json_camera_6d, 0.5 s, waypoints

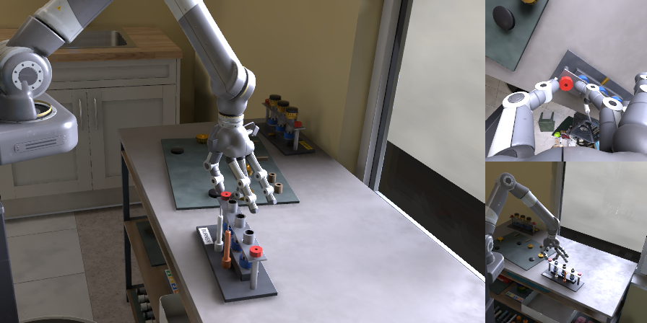R -40 70 1357, -6 91 42, 72 33 -61, 28, tips 0 -25 175, 30 122 159, 0 26 178, -30 119 161. Base. Camera 759, 6 -91 -42
{"arm": {"position": [-0.040, 0.070, 1.357], "rotation": [0.687, -0.264, 0.677, 0.724, 0.328, -0.607], "gripper": 0.028, "thumb": [0.000, -0.025, 0.175], "index": [0.030, 0.122, 0.159], "middle": [0.000, 0.026, 0.178], "ring": [-0.030, 0.119, 0.161]}, "base": [0.000, 0.000, 0.000]}

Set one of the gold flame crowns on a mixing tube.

{"arm": {"position": [-0.038, 0.056, 1.354], "rotation": [0.687, -0.263, 0.678, 0.725, 0.326, -0.607], "gripper": 0.068, "thumb": [0.000, -0.047, 0.176], "index": [0.030, 0.125, 0.156], "middle": [0.000, 0.045, 0.178], "ring": [-0.030, 0.124, 0.157]}, "base": [0.000, 0.000, 0.000]}
